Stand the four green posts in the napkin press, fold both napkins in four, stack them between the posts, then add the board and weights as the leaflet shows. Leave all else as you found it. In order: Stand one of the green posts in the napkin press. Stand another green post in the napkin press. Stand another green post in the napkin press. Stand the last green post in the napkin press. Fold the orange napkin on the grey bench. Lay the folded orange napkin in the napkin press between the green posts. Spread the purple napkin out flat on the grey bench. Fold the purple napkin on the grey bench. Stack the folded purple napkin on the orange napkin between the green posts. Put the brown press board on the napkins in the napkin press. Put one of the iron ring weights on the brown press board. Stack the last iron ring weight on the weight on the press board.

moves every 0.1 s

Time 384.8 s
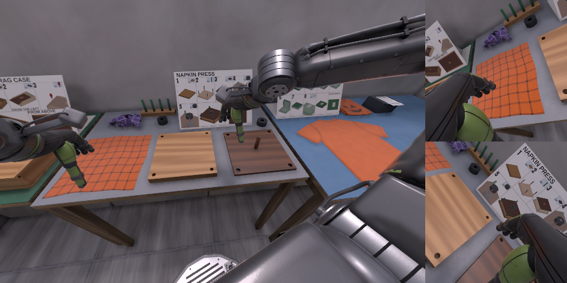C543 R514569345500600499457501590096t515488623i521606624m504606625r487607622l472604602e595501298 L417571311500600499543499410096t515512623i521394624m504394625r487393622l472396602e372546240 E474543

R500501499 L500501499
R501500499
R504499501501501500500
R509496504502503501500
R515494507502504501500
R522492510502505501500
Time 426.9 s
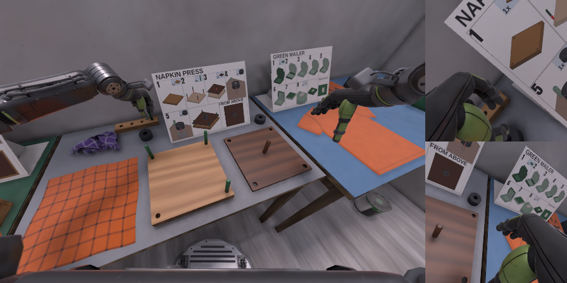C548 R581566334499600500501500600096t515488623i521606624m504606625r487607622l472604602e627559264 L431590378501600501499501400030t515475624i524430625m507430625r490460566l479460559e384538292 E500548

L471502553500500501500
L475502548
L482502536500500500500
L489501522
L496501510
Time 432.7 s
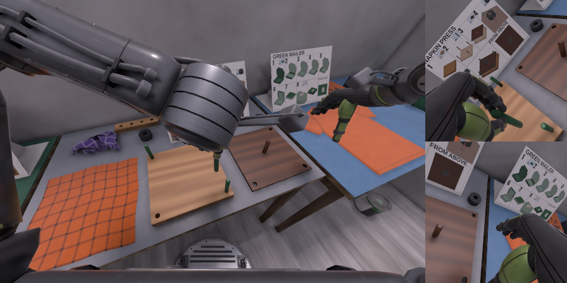C548 R581566334499600500501500600096t515488623i521606624m504606625r487607622l472604602e627559265 L501566309500600500499500400006t514465624i524446625m506443625r490457556l478458551e427503302 E500548

L499502501
hold
B500500501
B499501508
B496503520
B493505536
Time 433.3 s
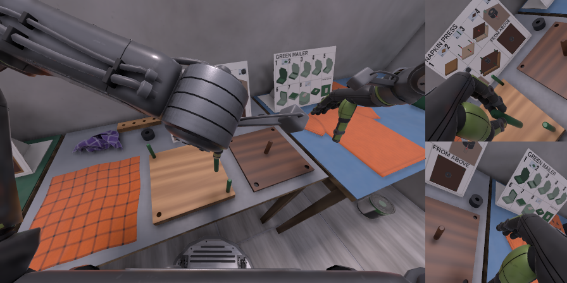C548 R581567334499600500501500600096t515488623i521606624m504606625r487607622l472604602e626559266 L501567309500600500499500400006t514465624i524446625m506443625r490457556l478458551e425503301 E500548

B491507549
B489508560
B488509567
B487511573
B487510574
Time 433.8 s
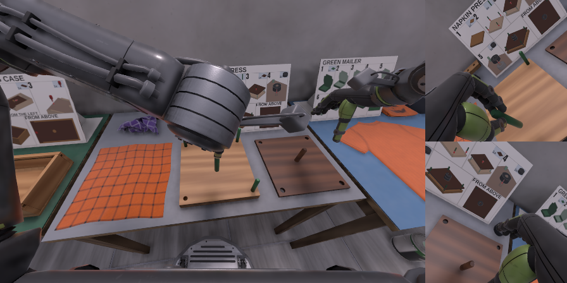C548 R581566334500600500501500600096t515488623i521606624m504606625r487607622l472604602e628559264 L502567309501600500499500400006t514465624i524446625m506443625r490457556l478458551e429503302 E500548

B488509572
Lt501491498i499503499m500506497 B488508567
B489508558
B491506548
B494505535
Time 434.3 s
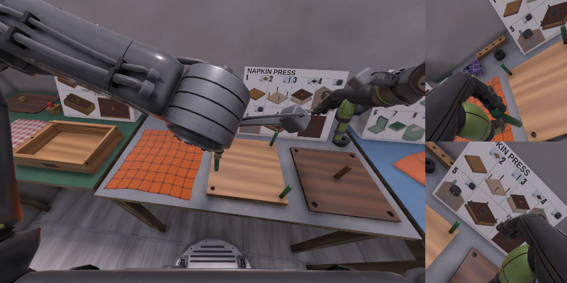C548 R581566334500600500501500600096t515488623i521606624m504606625r487607622l472604602e628559264 L502567309501600500499500400006t515465624i524445625m506444625r490457556l478458551e428503302 E500548

B497503520
hold
hold
hold
hold
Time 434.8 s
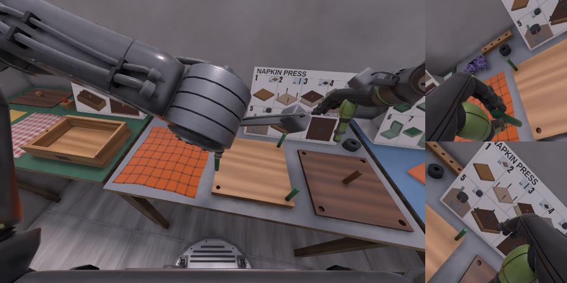C548 R581567334499600500501500600096t515488623i521606624m504606625r487607622l472604602e627559263 L502567309500600500499500400006t515465624i524445625m506444625r490457556l478458551e428503302 E500548

hold
L498520499
L499540499
L500549499
L500545499
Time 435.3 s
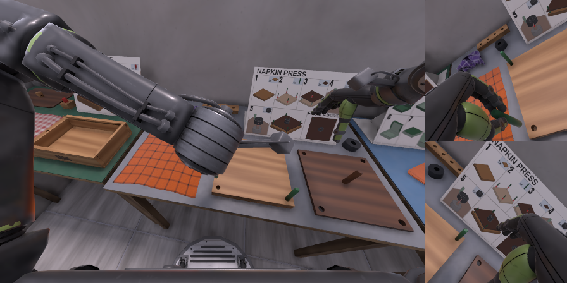C548 R581566334500600500501500600096t515488623i521606624m504606625r487607622l472604602e627559264 L502580309500600500499500400006t515465624i524445625m506444625r490457556l478458551e432508306 E500548

L499529498t500490497
Lt500489496i499504498m499507496
Lt500488496
hold
hold
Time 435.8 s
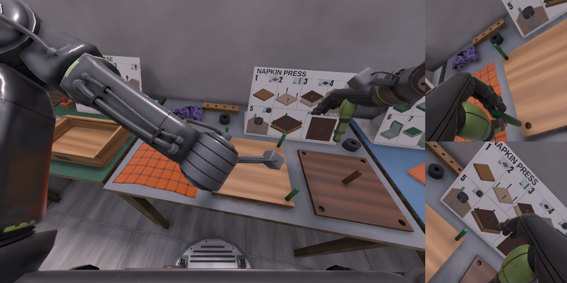C548 R581566334500600500501500600096t515488623i521606624m504606625r487607622l472604602e627559264 L502587308500600500499500400005t515465624i524445625m506444625r490457556l478458551e434512309 E500548

hold
hold
L499500498
hold
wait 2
L500502499
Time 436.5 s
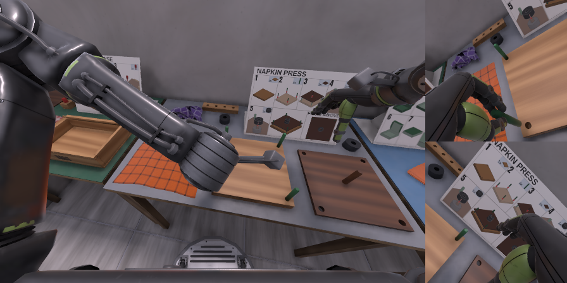C548 R581566334499600500501500600096t515488623i521606624m504606625r487607622l472604602e627559264 L502587308500600500499500400005t515465624i524445625m506444625r490457556l478458551e434512309 E500548

L500504499
L501506498501500500500
L501506497
L500506497
L500506498501500499500
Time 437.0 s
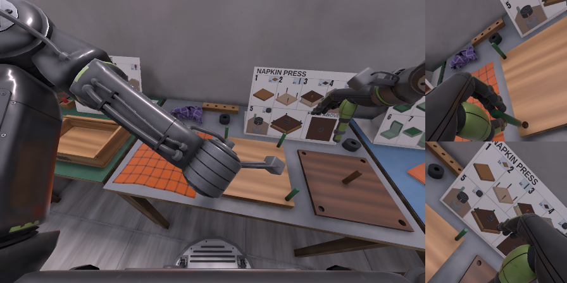C548 R581567334499600500501500600096t515488623i521606624m504606625r487607622l472604602e627559264 L503589308500600501499501400005t515465624i524445625m506444625r490457556l478458551e436513310 E500548

L500506498e504498499
L500506498t499489497
L501505498
L501505498501500499500
L500505498
